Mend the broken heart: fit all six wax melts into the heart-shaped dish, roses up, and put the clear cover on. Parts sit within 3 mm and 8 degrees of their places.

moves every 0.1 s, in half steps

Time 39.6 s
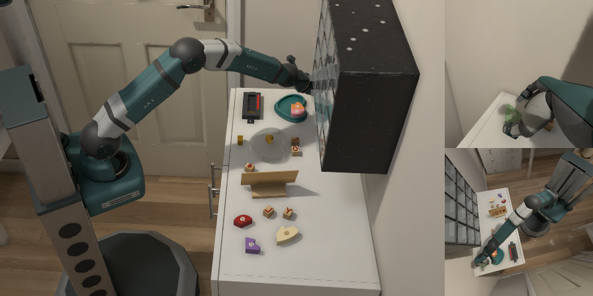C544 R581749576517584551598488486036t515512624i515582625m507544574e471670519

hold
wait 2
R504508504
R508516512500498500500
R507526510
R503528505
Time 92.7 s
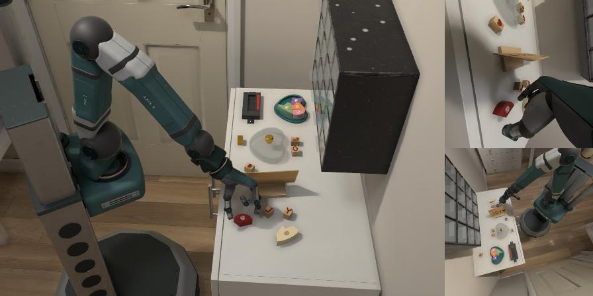C544 R507749447504586449595513529040t515509624i515584625m506544575e421635485

hold
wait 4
R498494501509510500500t500488500i500512500
R497488499519522502500t500482500i500515501
R497482499530538505500i500513500
R495482498539550507500i500508499
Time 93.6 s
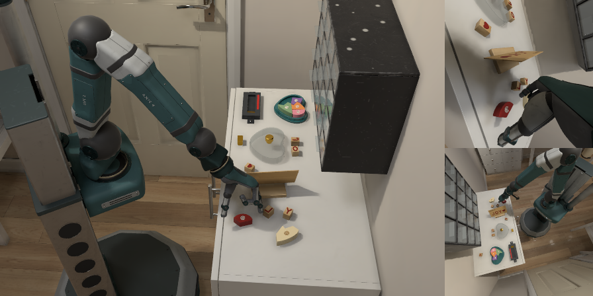C544 R506747448495592460598512515063t515493625i515599626m506544575e420635485

R493486499542560508500
R492494497542562508500
R492500497538560508500
R492502497531554509500
R493502499521540507500
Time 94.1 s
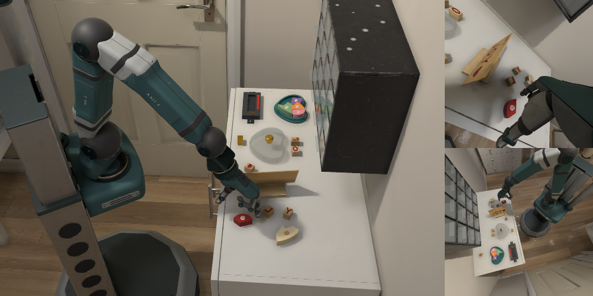C544 R503745449478597503592522468067t515492624i515603625m506544575e422635483

R495502498513526504500
R497500499505512502500
hold
R499500498500500500500
hold
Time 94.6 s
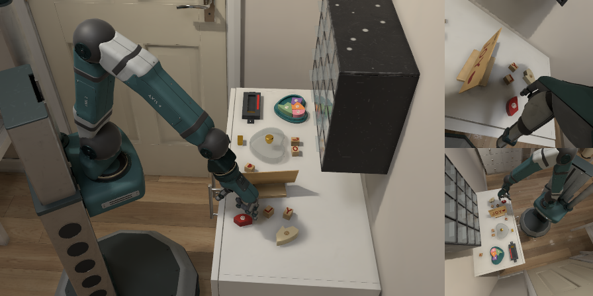C544 R502746449477597511587526458067t515492624i515603625m506544575e423635483

R500500500
hold
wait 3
R477500503500502500500
R453502504500506500500
R439504504500508500500
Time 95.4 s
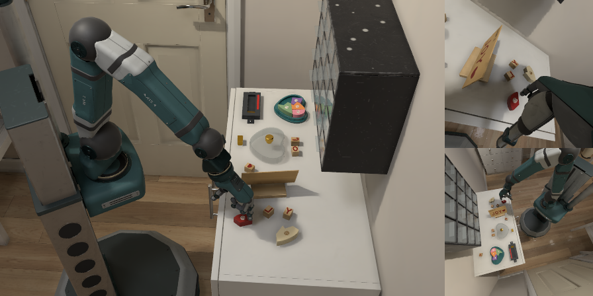C544 R497746450477597512586526457067t515492624i515603625m506544575e419635484

R441506503500506500500
R456516502500504500500
R471526501500504500500
R487528497
R496522497501500502500
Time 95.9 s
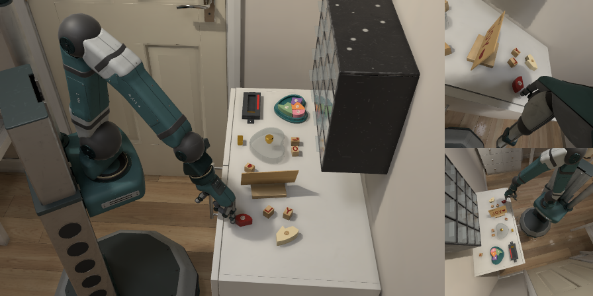C544 R488751451478597513584525453067t515491624i515603625m506544575e415634486

R504512503501498502500
R506504508500496500500
R510500515500494500500
R514498520500492500500
R520500521500492500500
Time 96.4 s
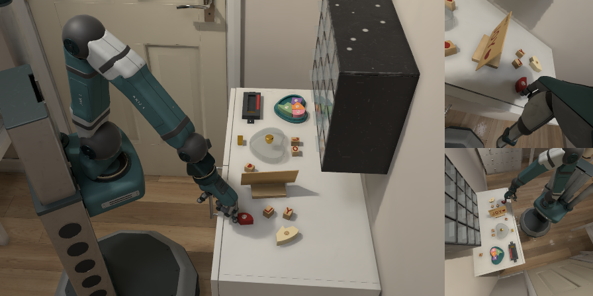C544 R490752453477597512586526456067t515491624i515603625m506544575e417634486

R522500521500492500500
R525500519500492500500
R525500514500494500500
R521500510500496500500
R514500506
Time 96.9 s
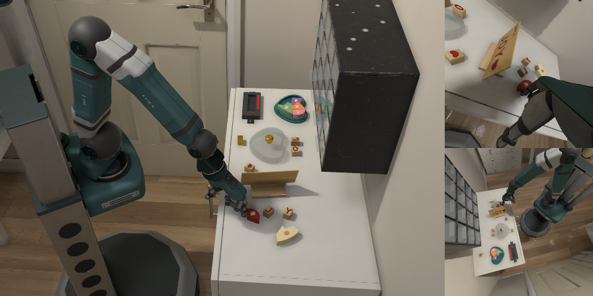C544 R495752457476597510589526462067t515491624i515603625m506544575e420635485

R504498503
R496492500
R493480499
R496472500
R497478499
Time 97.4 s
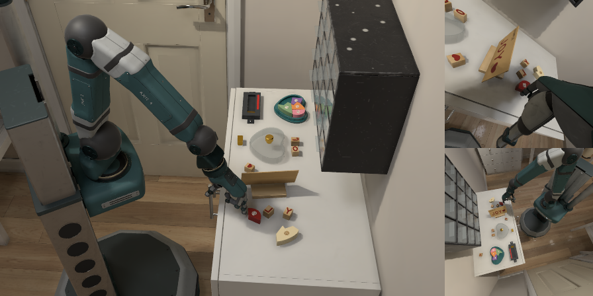C544 R495748457476597510589526462067t515491624i515603625m506544575e417634486

hold
hold
hold
R517492494497498495500t500512500i500487501
R538486486492492488500
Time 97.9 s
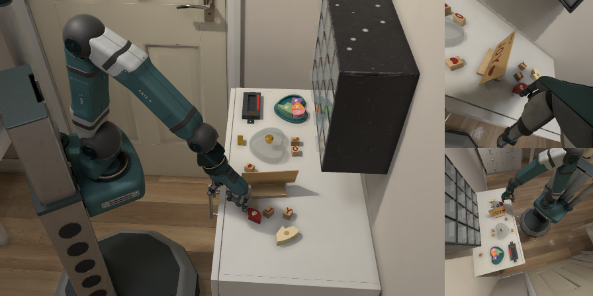C544 R497746456479597508590523463057t515498625i515595626m506544575e417634486

R562486476483486479500t500511500i500488500
R578492468478482473500t500510499i500491499
R571506471478484475500t500502500i500499500m500500499
R550520479485488483500t500503500i500499500m500500498
R527522491493494490500t500502500i500498500m501500500
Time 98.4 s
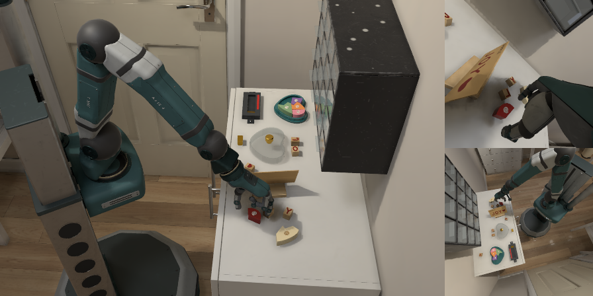C544 R514748449496600492596501473043t515507624i515587626m506544573e425636483

R510520497m500500499
R502512499499500498500
R500504500t500502500i500498500m500500501
Rm500499500
Rt500502500i500498500m500500501
Rt500501500i501500500
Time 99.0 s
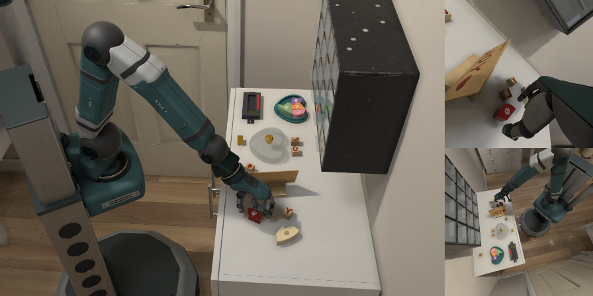C544 R515750448497600491596500473037t515511624i515582625m506544574e428637482

hold
Ri500501500
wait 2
R501504502496500487500t500505500i500495500
R499512503493502477500
R497520504494500483500i500495500
R499524503496500493500t500504500i500495500
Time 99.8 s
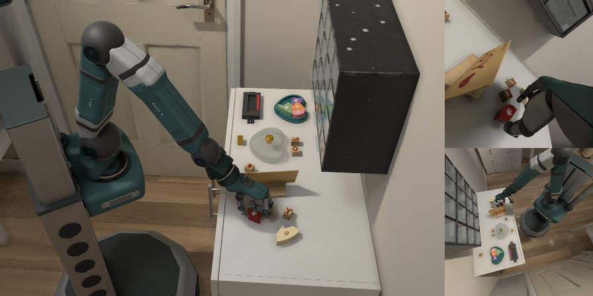C544 R515752449508599487596489473031t515515624i515578625m506544574e428637482

R501522502i500495500
R500514500t500504500i500495500
R500508500t500504500i500495500
Rt500504500i500495500
R500500500t500504500i500495500
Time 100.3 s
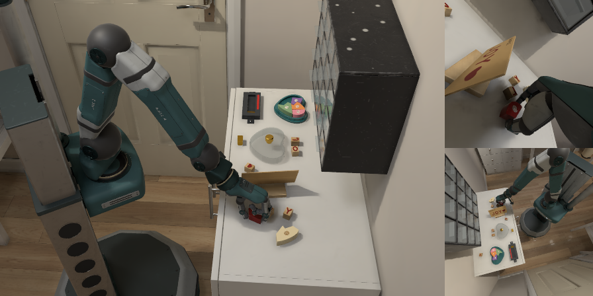C544 R515755449509599487596488473022t515520624i515571625m506544574e431637481

Rt500504500i500495500
Rt500501500i500498500
Ri500498499m500500499
R500500500502502499500m500500498
R496500497505508497500
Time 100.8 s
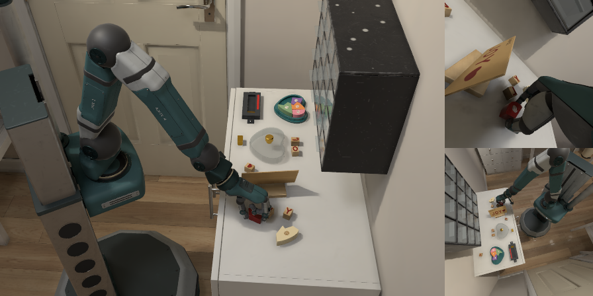C544 R515755449509599487595488473021t515520625i515570625m506544573e431637481

R493500495512516496500i500499500m500500498
R490500494519524493500
R487502491522530491500
R486502489525534487500t500503500i500498500
R484500490524534486500
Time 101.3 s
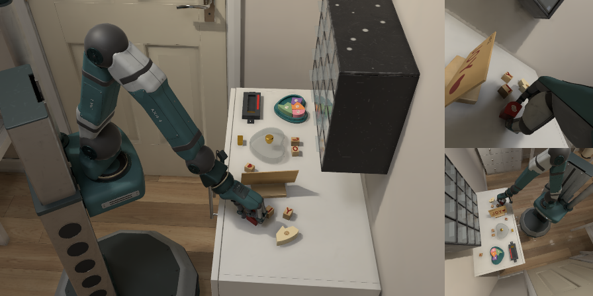C544 R512755448515599502585488449021t515521625i515570625m506544571e429637480

R484502490523534484500i500497500
R484502490521530483500
R487502493513522487500
R491502496509514491500i500497499
hold
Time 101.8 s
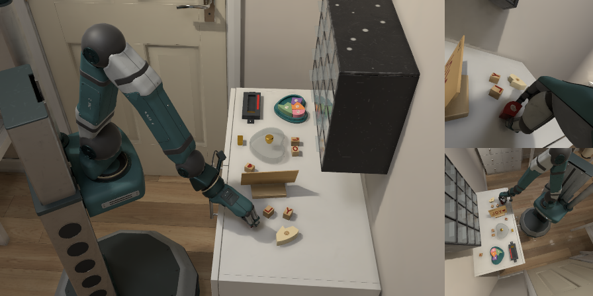C544 R510755446530595512569487429020t515522625i515570626m506544571e428637480

R499502498502502499500
hold
hold
R500500500t500501500i500498500
R500498500i500499500
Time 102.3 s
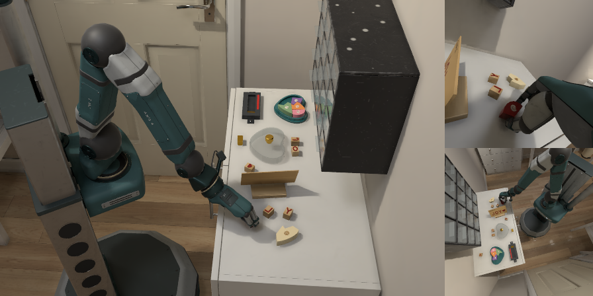C544 R510755446530594513568488428020t515522625i515570625m506544571e428637480

R500492500t500499500i500501500
R500484500498498501500t500497500i500503500
R501474502496494506500t500495500i500505500
R504470503495488512500t500493500i500508500m500500501
R507476505491480518500t500495500m500500502
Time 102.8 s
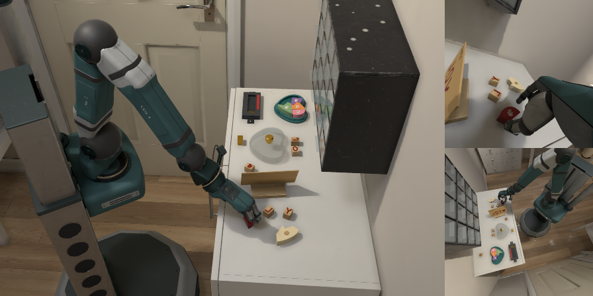C544 R510750447524596511573490433029t515516625i515577626m506544572e423636482

R509490509489474523500
R508498507490478521500m500500502
R504500504494484514500
hold
R501500502
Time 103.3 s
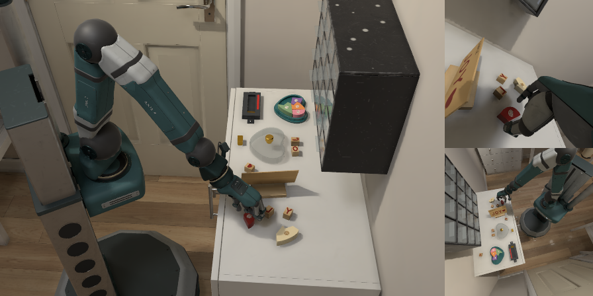C544 R510749448509599508583496445032t515514625i515579626m506544574e424636483

hold
Rt500501500
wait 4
R502508499504504503500t500502500i500498500
R504516496508508503500m500500499
R504522496i500498500m500499500
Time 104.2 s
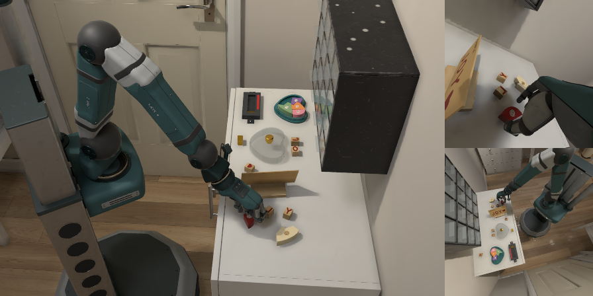C544 R511752447509599511581499442029t515516625i515578626m506544574e426636482

R502524499503502501500t500503500i500498500m500500499
R498520501i500498500m500500501
R500514500t500502499i500498499m500500499
Rt500500499i500499500m500500501
Rt500499500
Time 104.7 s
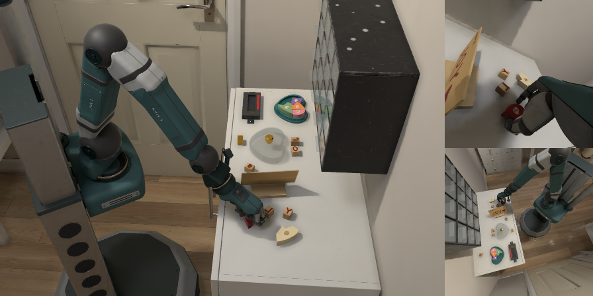C544 R511755447508599511581500442027t515518625i515576626m506543574e429637480

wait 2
Rt500505500i500495500
Rt500506500
Ri500494500
Rt500505500i500494500
Rt500505500i500494500
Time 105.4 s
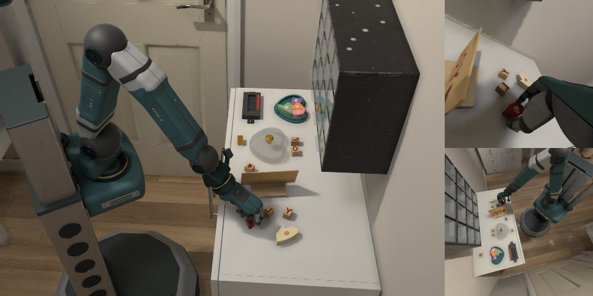C544 R511755447508599511581500442018t515524625i515569626m506543574e429637480

Rt500501499i500498499
Rt500501499i500498499m500500499
Rm500500498
Rt500502500
Rm500500498
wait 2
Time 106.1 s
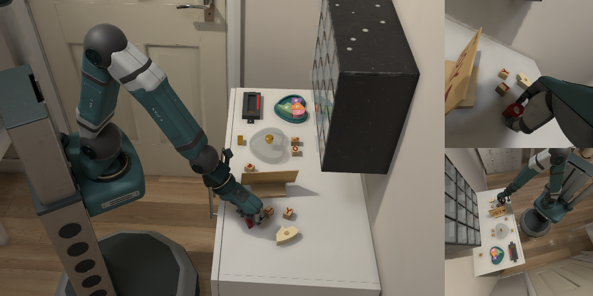C544 R511755447508599511581500442018t515523625i515569625m506544572e429637480

R500500500496492504500
R501500502490482507500
R502500504488480508500
R501500502489482505500
hold
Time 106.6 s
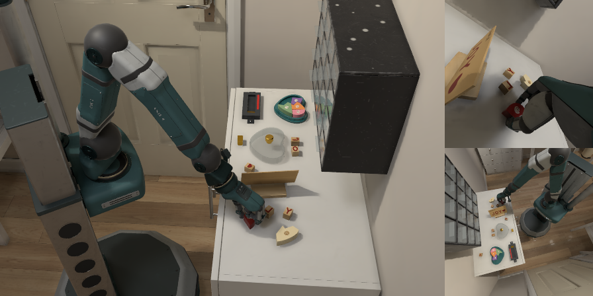C544 R511755447502600504588500453018t515523625i515569625m506544572e429637480

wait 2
Rt500501500i500499500
R500496500t501500500i500499500
R500490500t500498500i500502500
R500482500t500496500i500504500
R500474500503506496500t500491500i500510500m500500501
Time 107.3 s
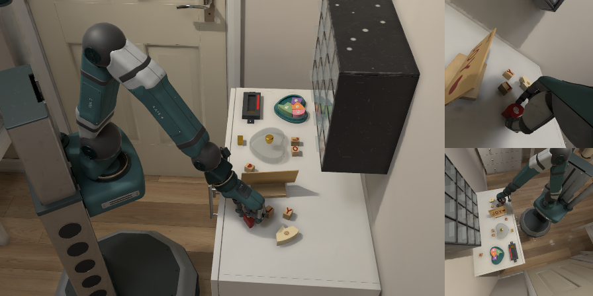C544 R511753447502600503588500453021t515521625i515571625m506544571e428637481

R497470499505512493500t500493500i500508500m500500502
R496480497506514490500
R498492496506512490500
R499500498504508496500m500500501
hold
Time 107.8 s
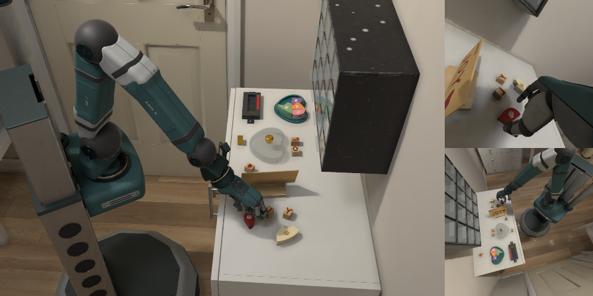C544 R511749447509599508583496445032t515514625i515579625m506543573e424636483

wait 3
Rt500501500
hold
hold
R500512500t500505500i500495500
R501524497502502499500
R501526497t500505500i500495500
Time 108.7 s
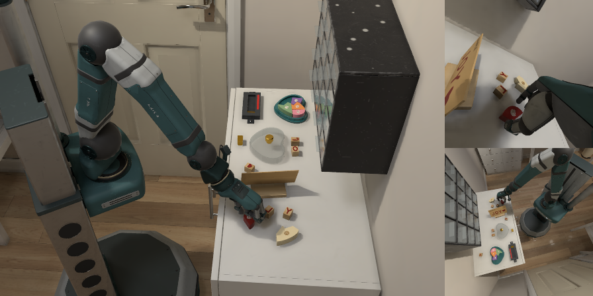C544 R511752447510599508582497444026t515518625i515575625m506543574e426636482

R502518499t500505500i500495500
R500510500t500505500i500495500
Rt500505500i500495500
Rt500505500i500495500
Rt500501500i500499500
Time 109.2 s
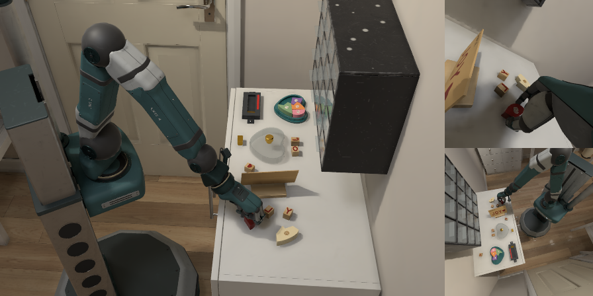C544 R511754447510599508582497444018t515524625i515570626m506543574e428637481

Rt500504499i500495499m500500499
Rt500507498i501493498m500500497
hold
Rt500508498i501492498m500500497
Rm500500497
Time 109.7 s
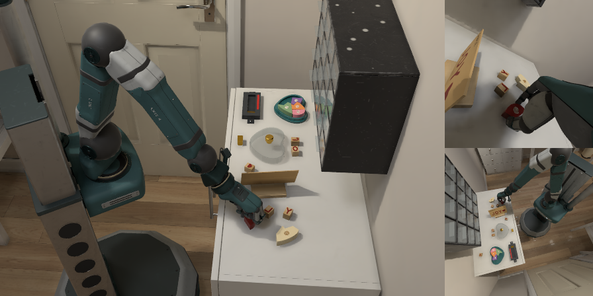C544 R511754447510599508582497444017t515524624i516569625m506544571e428637481

Ri500493499m500500497
Rm500500497
hold
Rm500500497
R500498500
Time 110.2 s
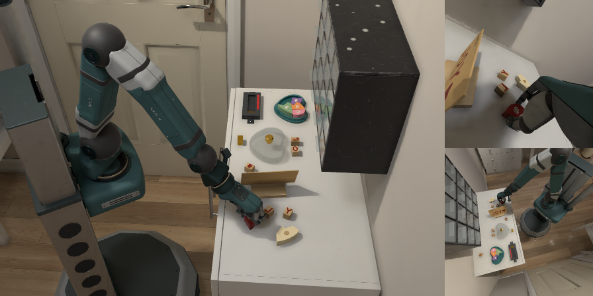C544 R511754447510599508582497444017t515525624i515569625m506544566e428637481

R500492500
R501480502
R507460510501500497500
R516438519503498496500
R524414530504498496500
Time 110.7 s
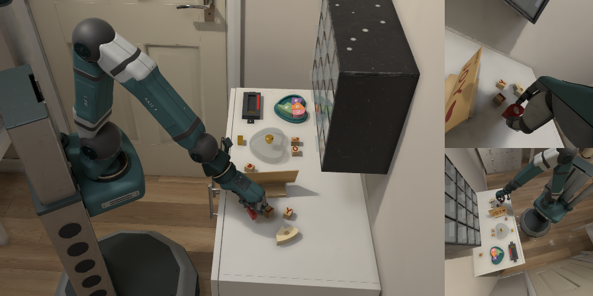C544 R514744450512599509583496444017t515525624i515569625m506544565e422635484

R532402542507496496500
R539410563505490497500
R544428583504482498500
R544454601504478498500
R546476614502474499500
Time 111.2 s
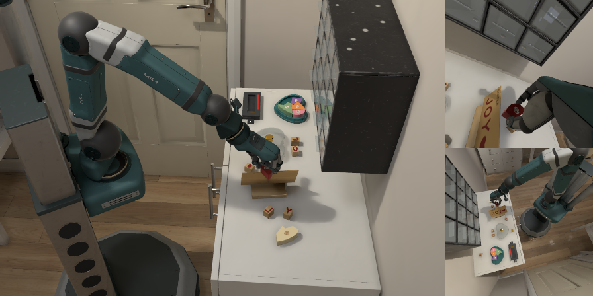C544 R524725469512598515590496456017t515525624i515569625m506544565e414634489

R545496621500470500500
R542508624499468498500
R540516625500470500500
R540520625500470500500
R539526626500470500500
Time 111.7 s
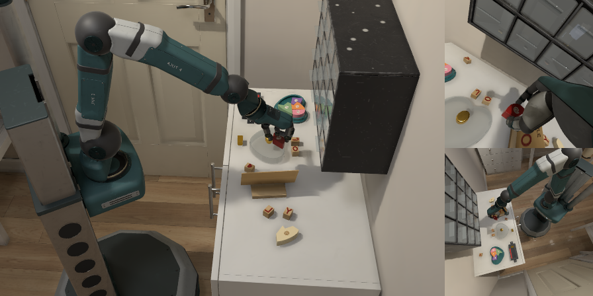C544 R535727500507598516598496482017t515525624i515569625m506544565e423635490

R537528627499470498500
R536530625499472498500
R535532623499474498500
R533532624497474499500
R533532624497474499500
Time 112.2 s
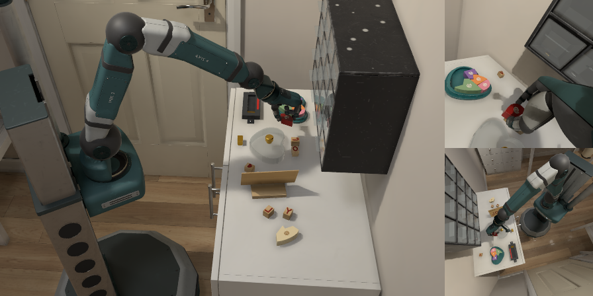C544 R544735531503599515600496507017t515525624i515569625m506544565e438640497

R535530623497476499500
R535530623499478498500
R535530623499478498500
R534528622499480498500
R536522616500482500500
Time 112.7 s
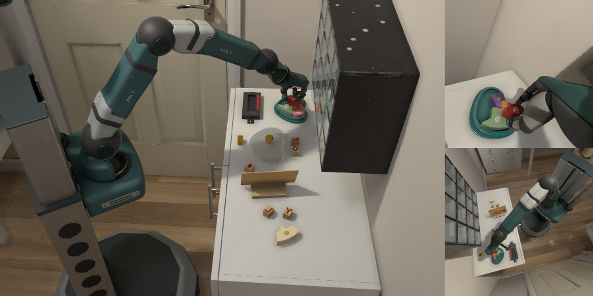C544 R554742562501599513596496527017t515525624i515569625m506544565e453650510

R532516605498484501500
R526512583500488500500
R519510560500492500500
R510512533t500506499i502492498m500501499
R504514516
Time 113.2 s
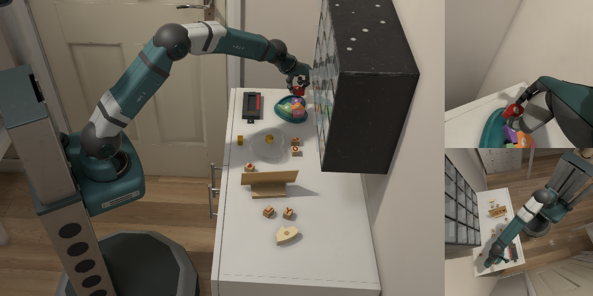C544 R559745578499599511594497535017t515524624i515569625m506544565e462660520

hold
hold
hold
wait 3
R498506501
R496510502
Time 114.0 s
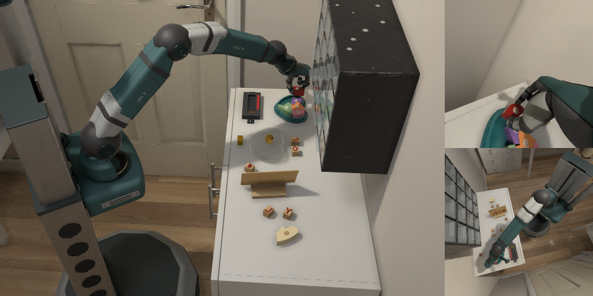C544 R559746579499599512594497535018t515524624i516568625m506545564e462660520

R496514502
R497516499
R498516496
R499514494
R500514496
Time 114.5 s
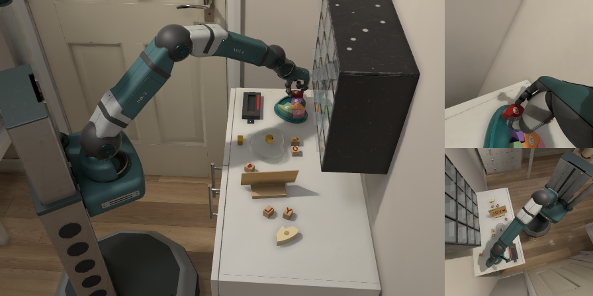C544 R558750578499599512594497535018t515524624i516568625m506545564e463661520

R499514498
R500512500
R500510500
hold
hold
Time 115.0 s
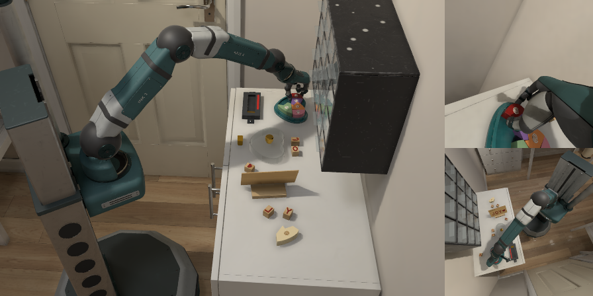C544 R558752578499599512594497535018t515524624i516568625m506545564e464662521

hold
hold
hold
hold
R499502498t501507499i500493499
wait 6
R500500500500500500500t500504499i500496499
Rt499500500i500499500
R500498500t500498500i500502500
